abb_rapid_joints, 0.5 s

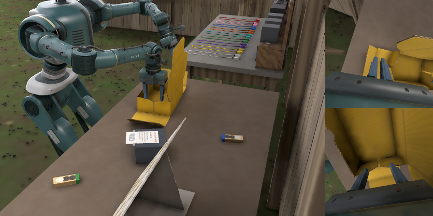R joints 87 28 -92 89 87 -85 -29, 497 -106 85, 1 1 -100, 100 0 1, 61. L joints 92 56 -92 114 71 -72 65, 503 209 147, 44 -10 -90, 2 -99 12, 9. Torso joints 353. Base. Camera 949 -1371 747, -27 84 -47, 95 32 1
T_ROB_R: MoveAbsJ [87.0,28.3,-92.4,88.9,87.0,-85.4,-29.1], vmax, fine, tool0;
T_ROB_R: g_MoveTo 61.3;
T_ROB_L: MoveAbsJ [91.9,55.8,-91.6,114.2,71.4,-71.6,64.5], vmax, fine, tool0;
T_ROB_L: g_MoveTo 8.7;
Set_torso [353.2];
Set_base [0.0,0.0,0.0];

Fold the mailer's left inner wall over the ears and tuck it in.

T_ROB_R: MoveAbsJ [85.9,28.3,-93.2,88.3,86.3,-84.5,-29.3], vmax, fine, tool0;
T_ROB_R: g_MoveTo 62.4;
T_ROB_L: MoveAbsJ [84.1,66.6,-92.6,111.5,76.1,-53.9,53.9], vmax, fine, tool0;
T_ROB_L: g_MoveTo 0.0;
Set_torso [354.1];
